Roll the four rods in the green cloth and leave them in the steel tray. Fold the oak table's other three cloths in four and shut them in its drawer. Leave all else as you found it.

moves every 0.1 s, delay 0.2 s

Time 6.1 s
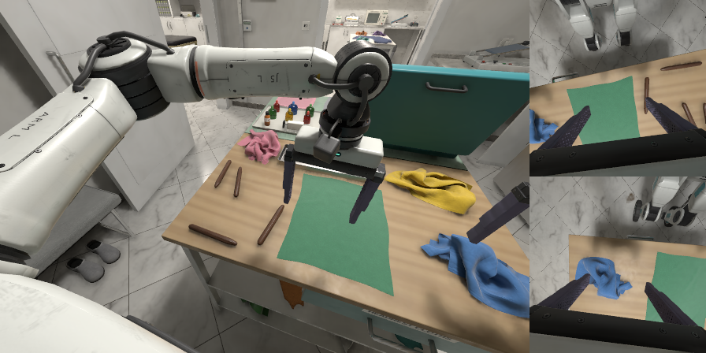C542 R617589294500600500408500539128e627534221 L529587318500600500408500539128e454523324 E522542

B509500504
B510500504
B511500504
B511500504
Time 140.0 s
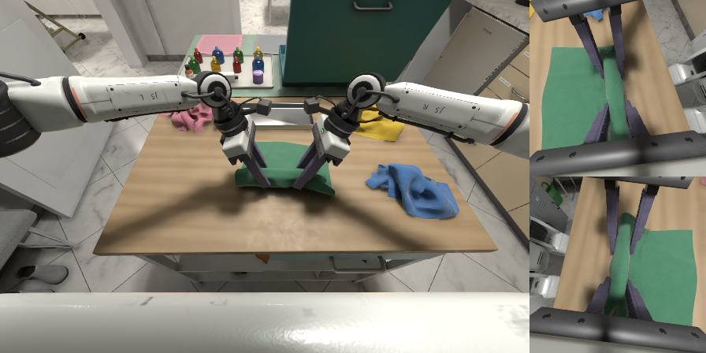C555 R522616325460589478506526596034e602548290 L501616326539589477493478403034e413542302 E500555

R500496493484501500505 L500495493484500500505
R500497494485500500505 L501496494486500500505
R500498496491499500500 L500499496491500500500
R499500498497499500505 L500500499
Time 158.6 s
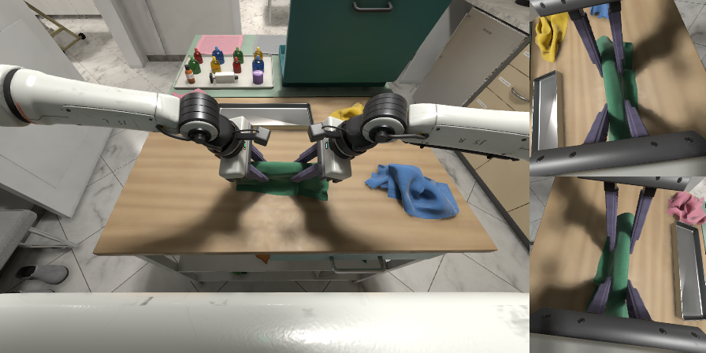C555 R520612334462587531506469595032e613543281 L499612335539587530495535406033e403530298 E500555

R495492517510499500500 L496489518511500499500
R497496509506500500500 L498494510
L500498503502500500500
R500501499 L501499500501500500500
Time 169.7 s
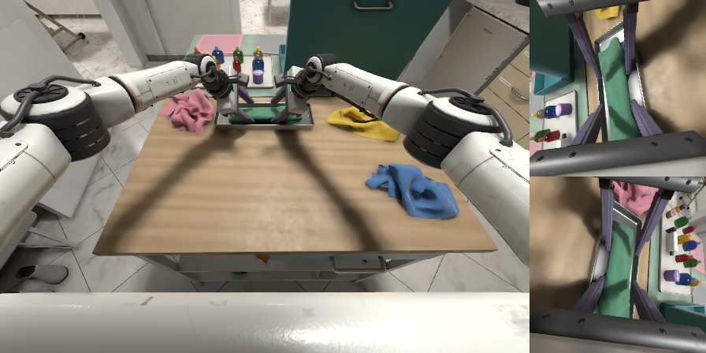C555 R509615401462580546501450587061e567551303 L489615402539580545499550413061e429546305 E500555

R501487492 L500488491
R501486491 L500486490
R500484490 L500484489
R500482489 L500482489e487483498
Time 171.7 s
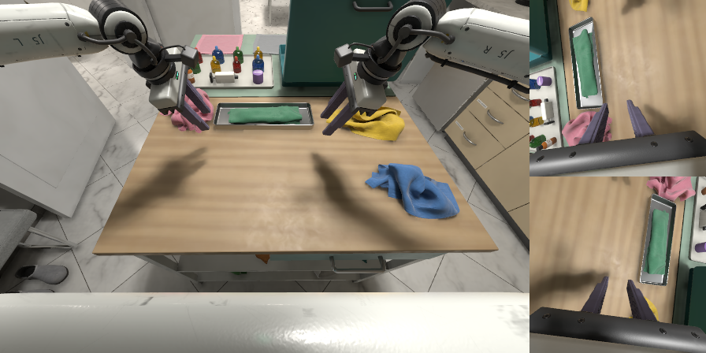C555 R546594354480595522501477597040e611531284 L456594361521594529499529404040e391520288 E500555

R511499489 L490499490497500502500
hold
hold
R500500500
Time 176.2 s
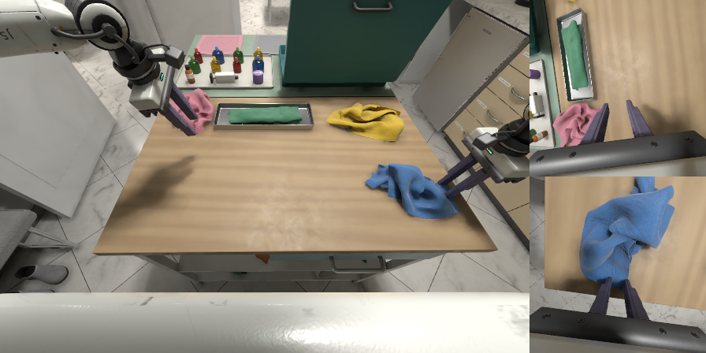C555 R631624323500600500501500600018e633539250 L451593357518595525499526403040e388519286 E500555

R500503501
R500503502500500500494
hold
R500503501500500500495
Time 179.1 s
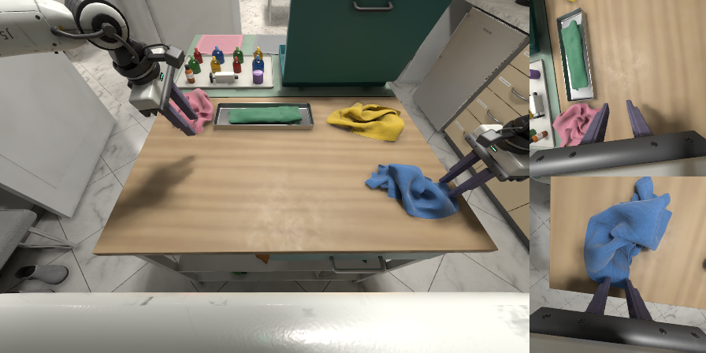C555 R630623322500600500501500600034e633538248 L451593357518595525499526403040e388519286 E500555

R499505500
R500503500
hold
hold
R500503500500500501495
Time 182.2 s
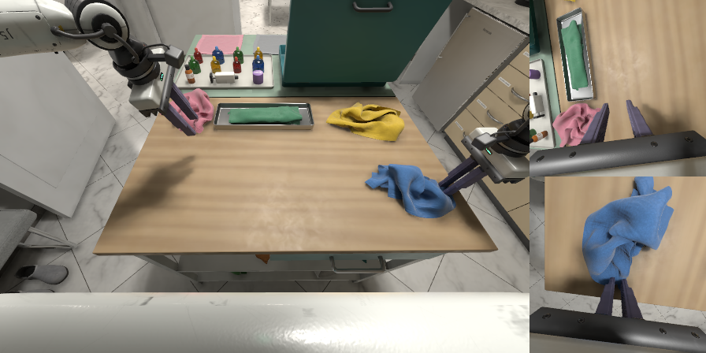C555 R630624322500600500501500600012e633538250 L451593357518595525499526403040e388519286 E500555

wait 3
R500502501
R500501501
hold
R500501500
hold
hold
R500497500
R500494500
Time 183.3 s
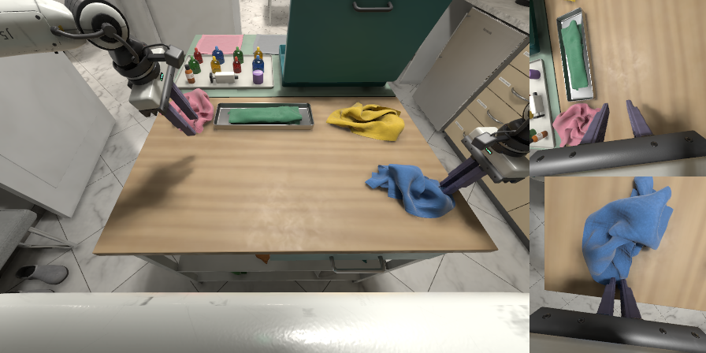C555 R630624322500600500501500600012e633538250 L451593357518595525499526403040e388519286 E500555

R500491501
R500490500500500500517
R500492498
R500493497500500500533
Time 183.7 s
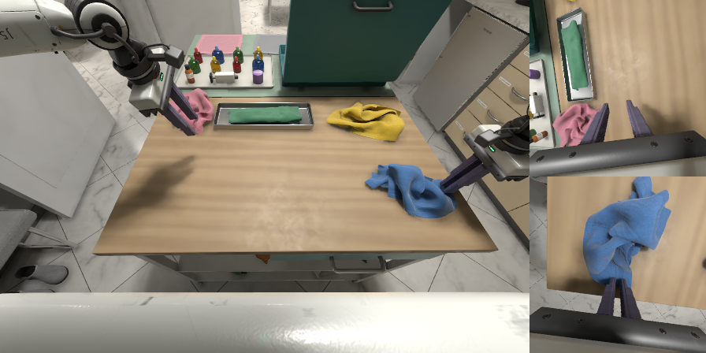C555 R630621323500600500501500600012e633538249 L451593357518595525499526403040e388519286 E500555

R500493496
R500494495500500500540
R499495495500500500534
R500496496
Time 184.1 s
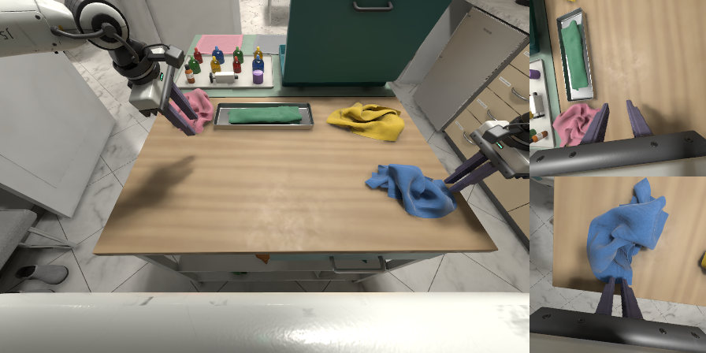C555 R630618321500600500501500600037e634537247 L451593357518595525499526403040e388519286 E500555

hold
hold
hold
R499506502
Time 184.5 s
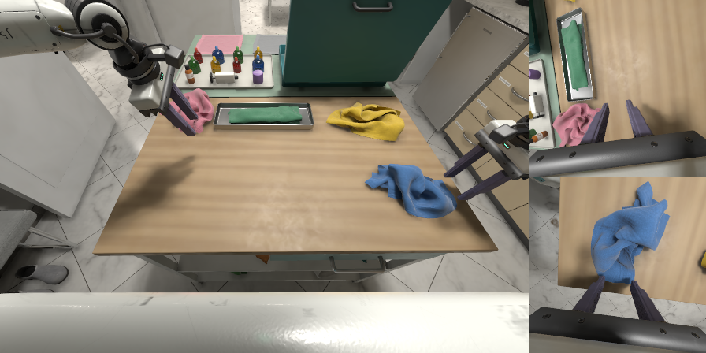C555 R630617320500600500501500600060e634537245 L451593357518595525499526403040e388519286 E500555

R498512504
R498514504
R499513503
R499510502
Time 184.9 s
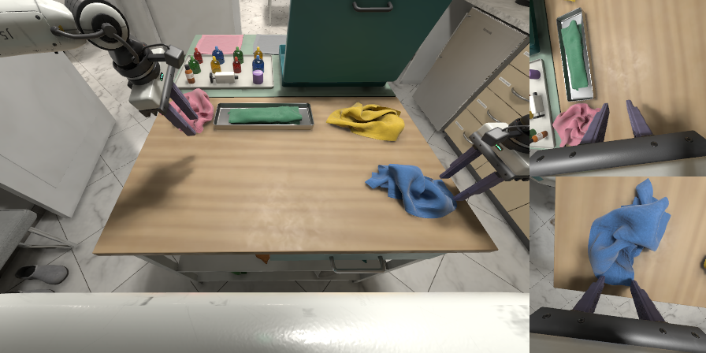C555 R629621321500600500501500600060e633538247 L451593357518595525499526403040e388519286 E500555

R499507501
R500504500
R501503500
hold
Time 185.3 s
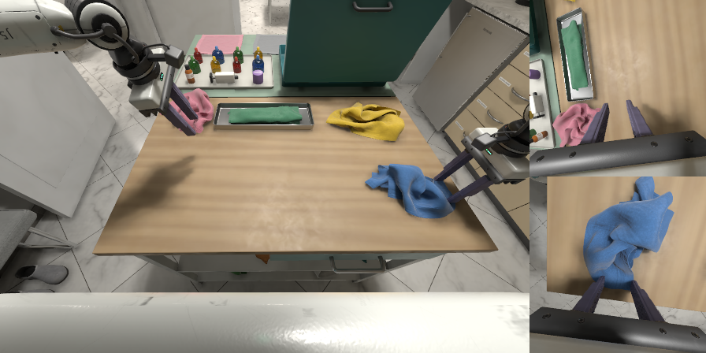C555 R629624321500600500501500600060e633538248 L451593357518595525499526403040e388519286 E500555

R500502500
R500502500500500500491
R500502500500500500490
hold
R500502501500500500493
R500502501500500500497
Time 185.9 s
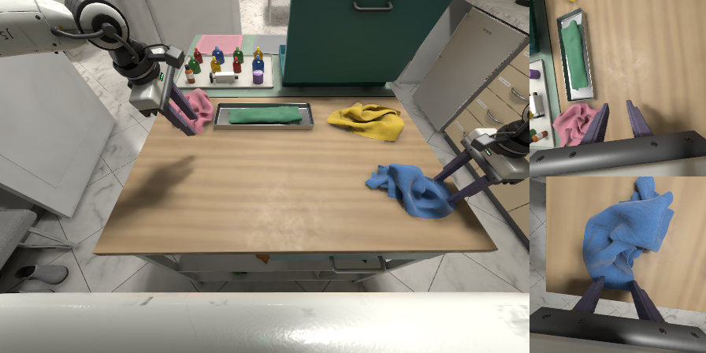C555 R629624322500600500501500600051e633539249 L451593357518595525499526403040e388519286 E500555

hold
hold
hold
R501502501500500500492
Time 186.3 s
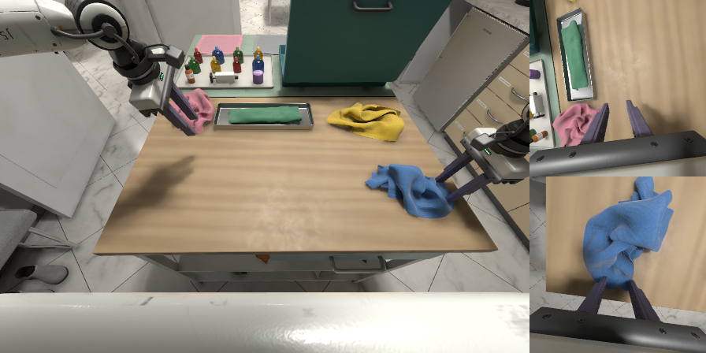C555 R629624322500600500501500600048e633539249 L451593357518595525499526403040e388519286 E500555

hold
R500502501
hold
R500502500500499500495
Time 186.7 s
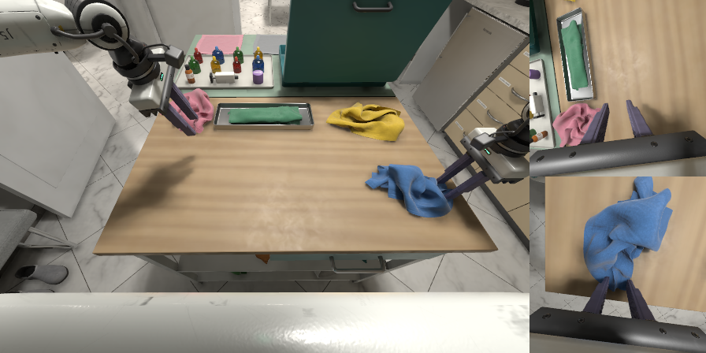C555 R629624322500600500501500600040e633539249 L451593357518595525499526403040e388519286 E500555

R500502501
R500502501500500500500
hold
hold
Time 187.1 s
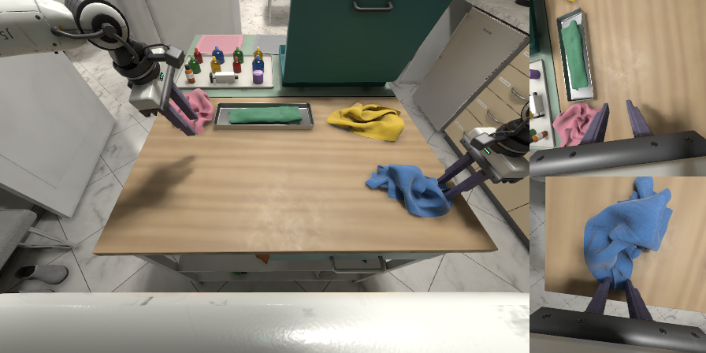C555 R629624322500600500501500600035e633539250 L451593357518595525499526403040e388519286 E500555

R500502500500500500493
R500502501
R500502501500500500494
hold
R500502501
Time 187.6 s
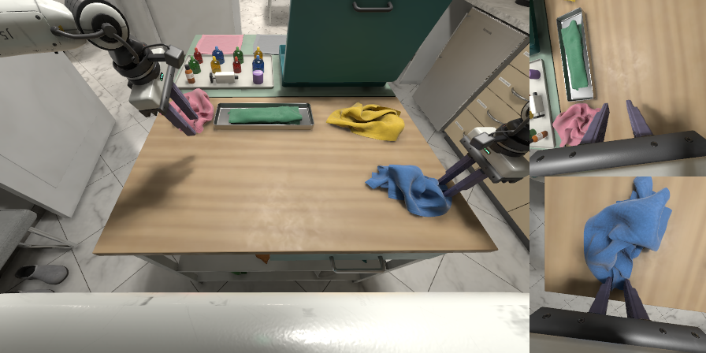C555 R629624323500600500501500600022e633539250 L451593357518595525499526403040e388519286 E500555

hold
hold
R500502501500500500494
hold
hold
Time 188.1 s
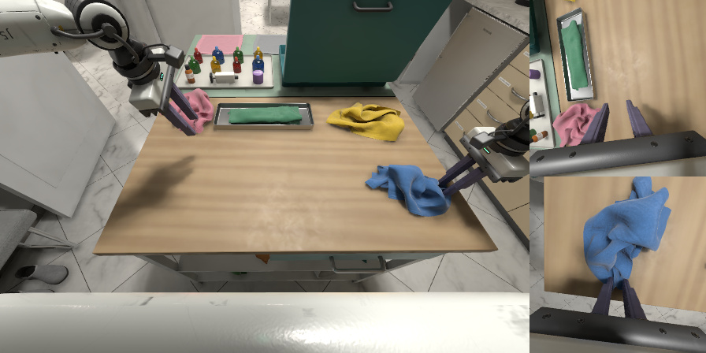C555 R629624323500600500501500600016e633539250 L451593357518595525499526403040e388519286 E500555

R500502501500500500494
hold
R500502501
R500502501500499500495
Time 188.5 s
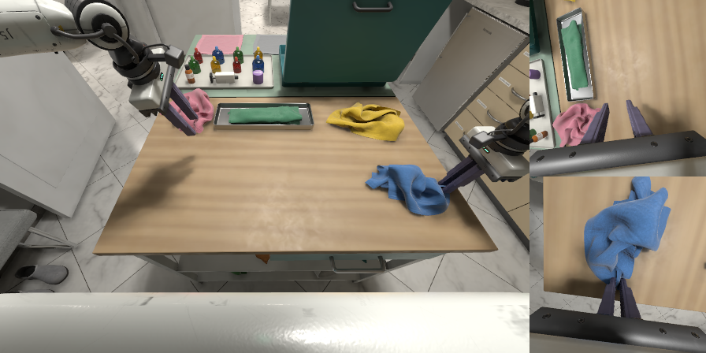C555 R629624323500600500501500600011e633539251 L451593357518595525499526403040e388519286 E500555

R500502501500499500495
hold
hold
hold
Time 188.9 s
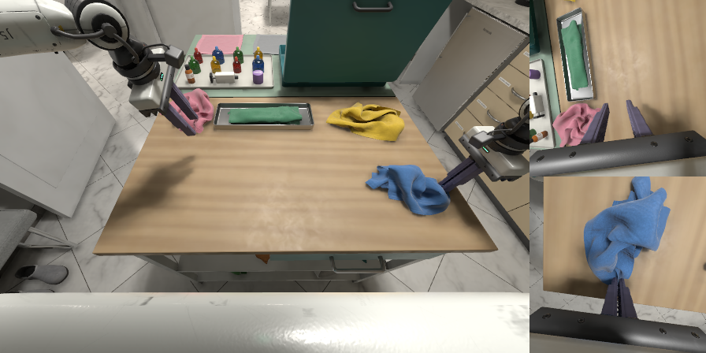C555 R629624323500600500500500600003e632539251 L451593357518595525499526403040e388519286 E500555

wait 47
R500502501
hold
R500500501
R498490500500500501500e501495499
R495479500501500502500e502493497
R493470500501501502500e503492495
R492466500500500503500
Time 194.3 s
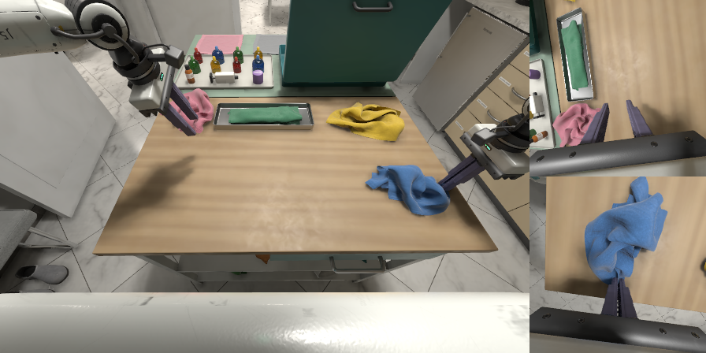C555 R628620323499600500501500600003e633537250 L451593357518595525499526403040e388519286 E500555

R493469500
R495476500499500502500
R497486500
R499496500500500501500
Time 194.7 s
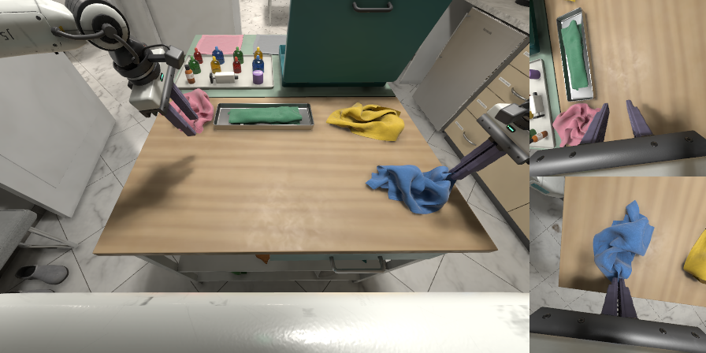C555 R625607324495600500501500600003e633535249 L451593357518595525499526403040e388519286 E500555

hold
hold
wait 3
R495488500500500502500 L502500498499500498500
R490475501500500504500 L505499495499501496500
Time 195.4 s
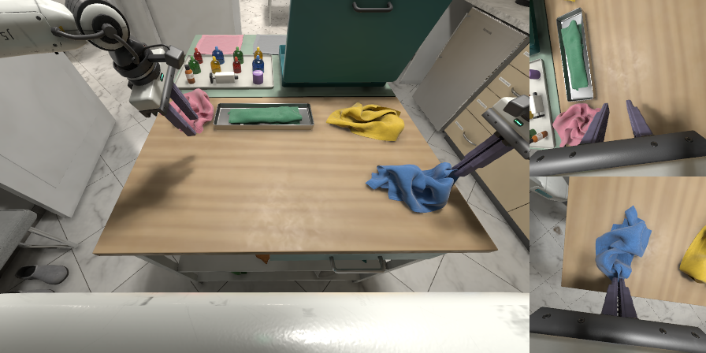C555 R625606324495600500501500600003e633535249 L451593357518595525499526403040e388519286 E500555

R487466501500500506500 L506498494499501494500
R485463500500500507500 L507498493498502494500
R484458500500500507500 L508498492498502493500
R483455501499500508500 L508498491498502492503
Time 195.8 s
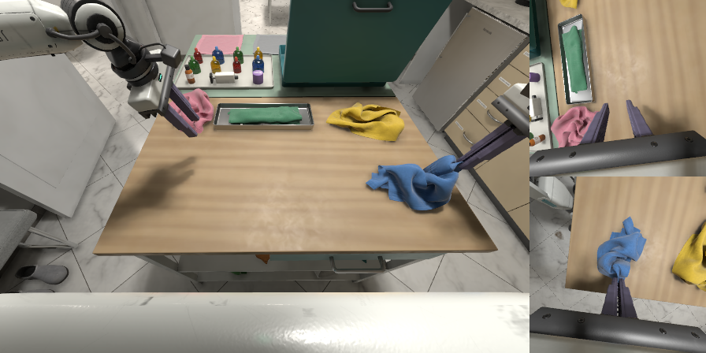C555 R620594324488599501501500600003e633533249 L453592355524594523499524403040e386521284 E500555

R481454501499500509500 L508498491498502492500
R479454501500500509500 L510498492498502492500
R479454501500500509500e495486509 L511498490497502491500
R479455500499500509500 L510497489497502490500
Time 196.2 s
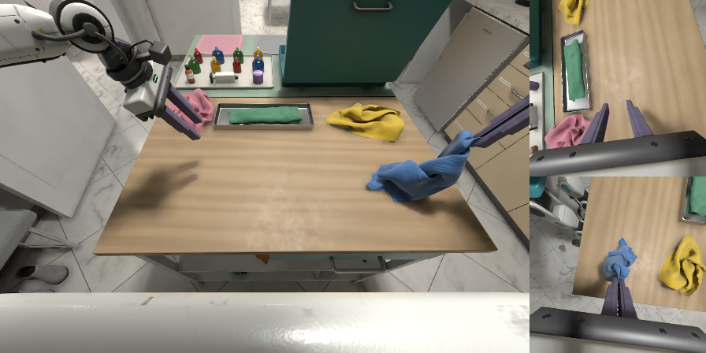C555 R612574324475597500501500600003e632529252 L457592351536591519499521402043e383524282 E500555

R478458500499500508500 L510497489497501490500
R477462501500500508500 L511498490497501490500
R476466501500500509500 L512497490498502490500
R475469500500500509500 L511498488497502490503
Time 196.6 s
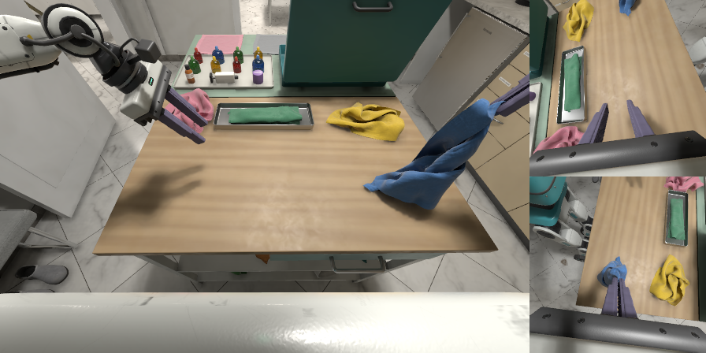C555 R603554325463593500501500600003e629523257 L462590346549586514500517401043e380527279 E500555

R472471500500500509500 L511497488497502489500
R469472500500500509500 L511497489497502489500
R467474500500500509500 L511497489497501490500
R464475500500500509500 L512498489497501490500
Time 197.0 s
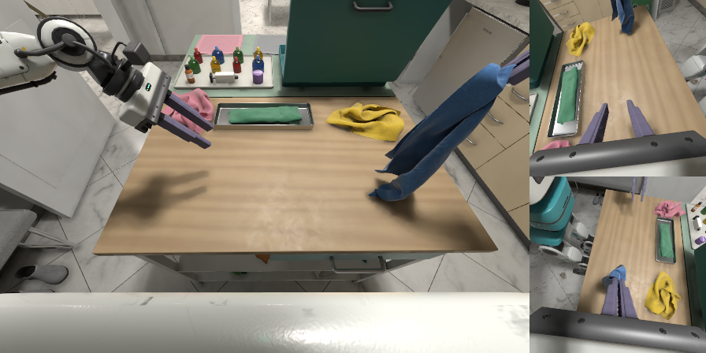C555 R591541325451587501501500600003e627520260 L467589341563578509499513401043e377532277 E500555

R462475501500500510500e495492506 L511497489498501489500
R461475501500500510500 L511497489498501490500
R461476500500500510500 L511497490497501490500
R461477500500500510500 L510498490497501490500
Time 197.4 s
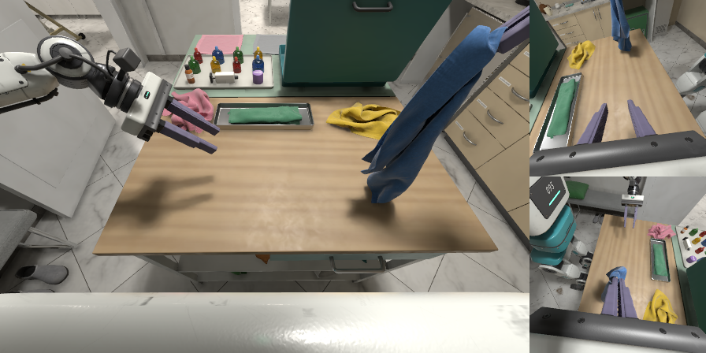C555 R575529325439580501501500600003e624517263 L472588336574567505499509400046e375536274 E500555

R461479500500500509500 L509498491498500491500
R462479500500500509500 L509498491498500492503
R464481500500500509500 L509498491498501492500e499504498
R466482500500500508500 L508498492498501492500
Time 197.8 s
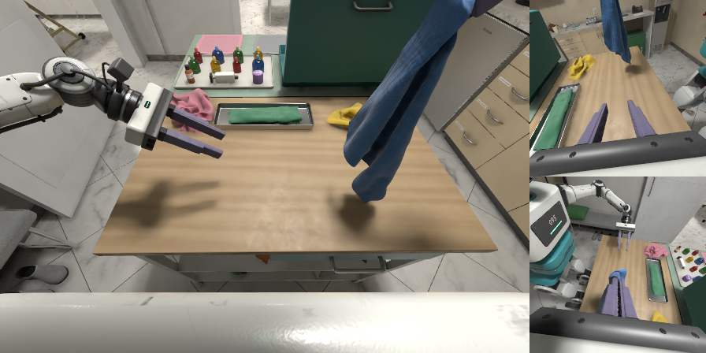C555 R557519326429571501501500600003e622516267 L476587332583556502499505400046e374540272 E500555

R469484500500500507500 L507498493498500493500
R472485500500500507500 L506499493498500494500
R477487500500500506500e496496503 L506498495499500495500
R482490500500500505500 L505498496499500496500
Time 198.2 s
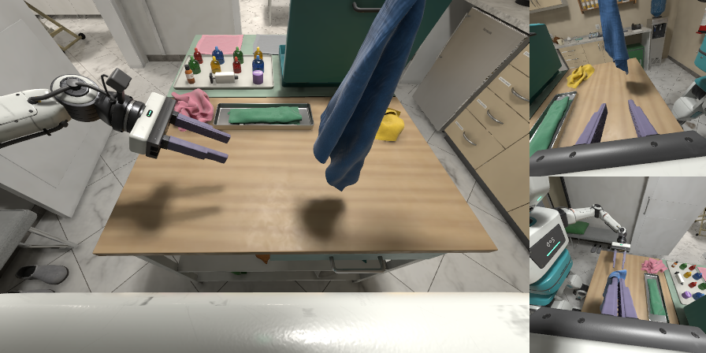C555 R543512326422562501501500600003e619515271 L479586328588547500499501400049e373542271 E500555

R489494500 L503499497
hold
hold
R501500500
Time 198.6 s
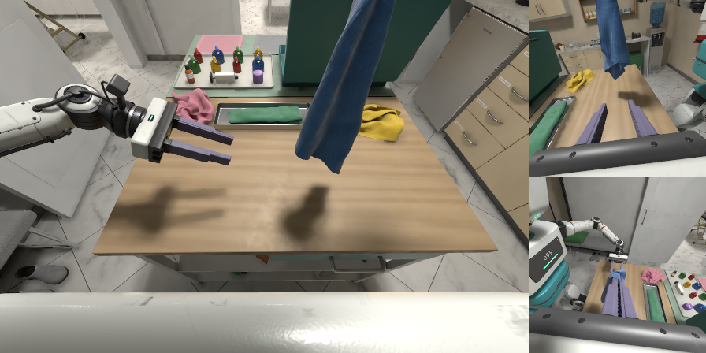C555 R536508326418558501501500600003e618513271 L481585327591542499499500400049e373543270 E500555

hold
hold
hold
hold
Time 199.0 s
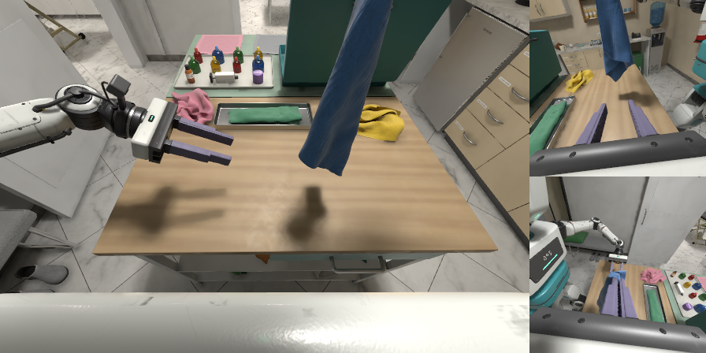C555 R536508326418558501501500600003e618513271 L481585327590543499499500400049e373543270 E500555

hold
hold
hold
hold
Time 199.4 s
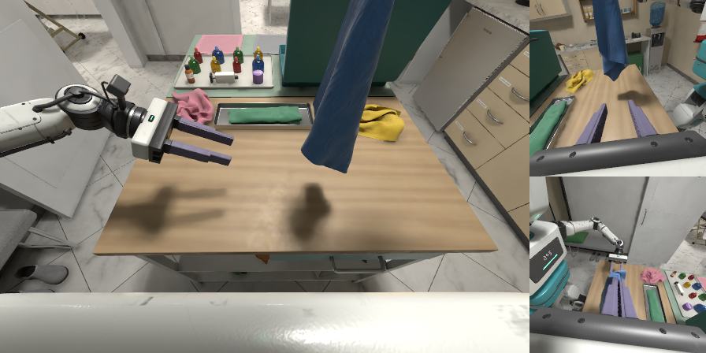C555 R536508326418558501501500600003e618513271 L481585327590543499499500400049e373543270 E500555

hold
hold
hold
hold
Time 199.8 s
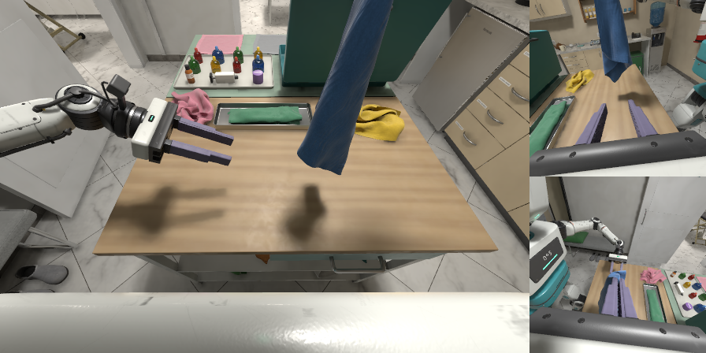C555 R536508326418558501501500600003e618513271 L481585327590543499499500400049e373543270 E500555

hold
hold
hold
hold
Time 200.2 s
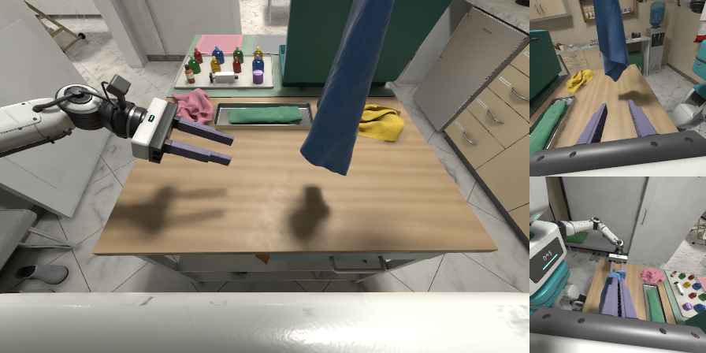C555 R536508326418558501501500600003e618513271 L481585327590543499499500400049e373543270 E500555

hold
hold
hold
hold
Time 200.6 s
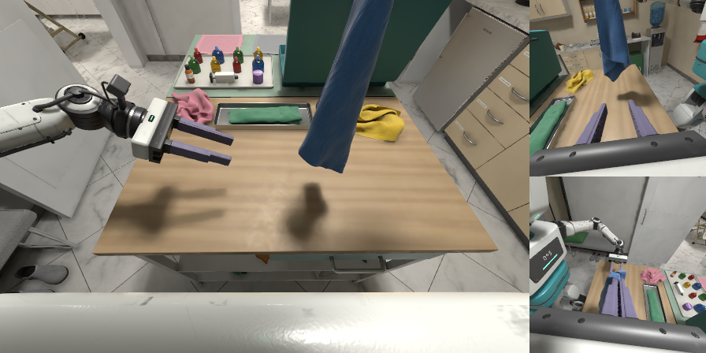C555 R536508326418558501501500600003e618513271 L481585327590543499499500400049e373543270 E500555

hold
hold
hold
hold
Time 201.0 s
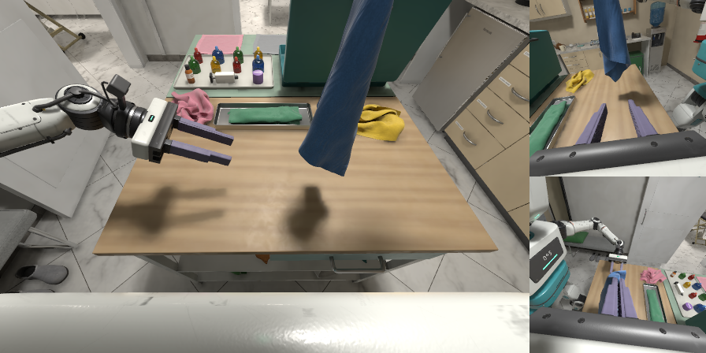C555 R536508326418558501501500600003e618513271 L481585327590543499499500400049e373543270 E500555

hold
hold
hold
hold
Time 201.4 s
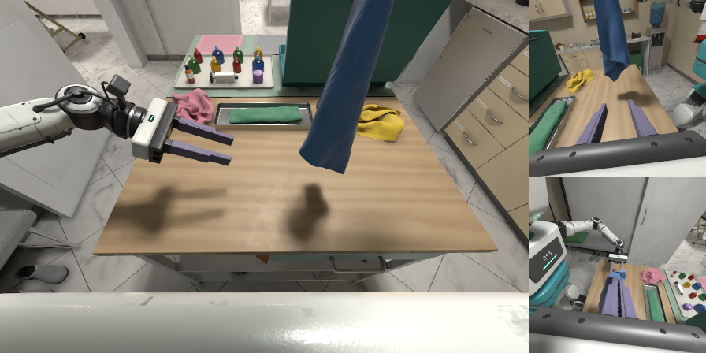C555 R536508326418558501501500600003e618513271 L481585327590543499499500400049e373543270 E500555

hold
hold
hold
hold
